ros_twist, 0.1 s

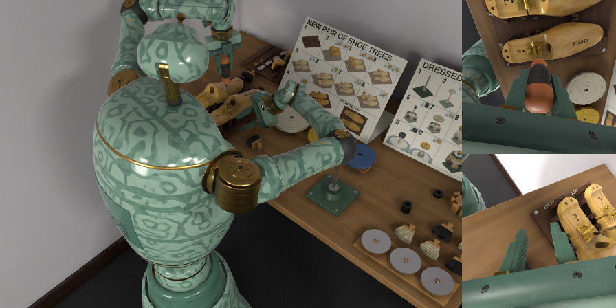R 376 116 961, -51 60 -62, 31 80 51, 33. L 422 251 1086, -1 0 -100, 96 -28 -1, 29. Base. Camera -345 -805 1982, 41 57 -71, 77 -63 -6

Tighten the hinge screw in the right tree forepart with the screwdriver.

right_twist: {linear: {x: 0.000, y: 0.000, z: 0.000}, angular: {x: 0.00, y: 0.00, z: 0.00}}
right_gripper: {position: 0.033}
left_twist: {linear: {x: 0.000, y: 0.000, z: 0.000}, angular: {x: 0.00, y: 0.00, z: 2.13}}
left_gripper: {position: 0.019}
cmd_vel: {linear: {x: 0.000, y: 0.000}, angular: {z: 0.00}}
